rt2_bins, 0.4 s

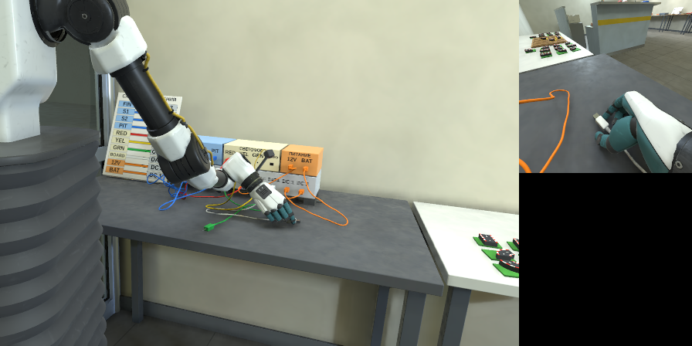R 338 -625 14, 22 -57 -79, -93 -36 0, 15, tips 16 26 124, 16 69 125, 6 43 74, -10 40 66, -22 39 60. Base. Camera -702 -421 395, 97 -10 -23, -9 -99 6

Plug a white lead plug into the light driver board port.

0 128 128 128 128 128 128 234 128 133 128 128 124 129 128 128 128 128 128 128 128 128 128 128 128 128
